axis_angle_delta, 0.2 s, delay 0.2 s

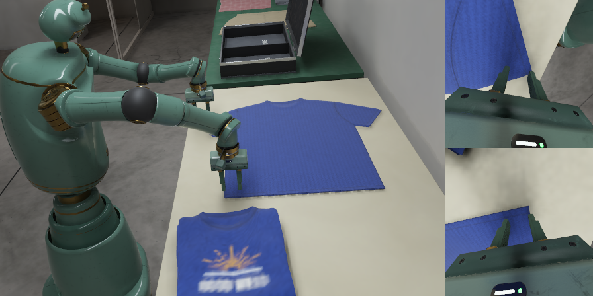R 545 -358 34, 0 -1 -100, -97 23 0, 39. L 544 166 35, 0 1 -100, -97 23 0, 39. Base. Camera 343 -1523 864, 14 85 -50, 97 -21 -9

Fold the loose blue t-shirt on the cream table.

right position: 0.0 0.0 -1.2; rotation: -0.18 -0.93 0.33 0.1
left position: -0.2 -0.1 -1.3; rotation: -0.24 -0.96 0.11 0.1
base: 0.0 0.0 0.0
